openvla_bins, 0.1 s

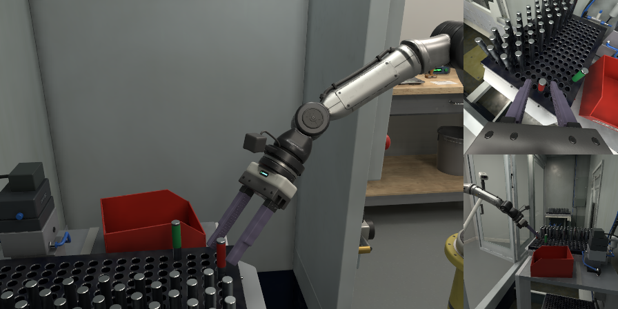R -11 143 662, -57 81 -12, -59 -30 75, 40. Camera 1431, 0 -93 -37

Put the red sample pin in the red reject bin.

125 132 128 128 128 128 127
